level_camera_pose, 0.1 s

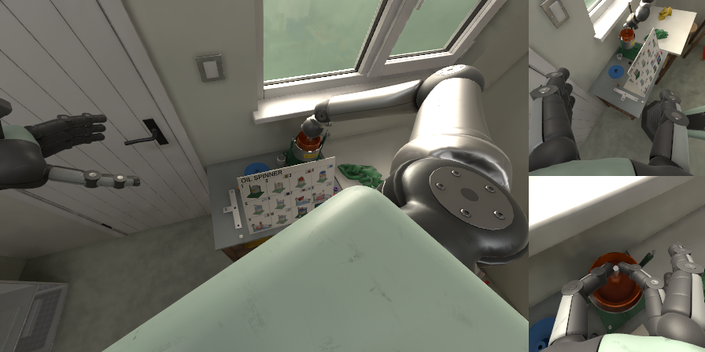R 238 595 674, 25 65 72, 96 -8 -26, 3, tips 0 -13 144, 23 79 145, 0 8 146, -23 81 144. L -291 257 221, 53 59 61, 65 18 -74, 126, tips 0 76 145, 23 -74 147, 0 -74 147, -23 -74 147. Base. Camera 842, 0 84 55, 100 0 0
R559649419525565572596492474003t500500500i500500500m500500500r500500500 L427564305553559561565518426126t500500500i500500500m500500500r500500500 B500500500

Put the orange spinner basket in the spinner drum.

R559649418525566571596491474000t500514493m500477487
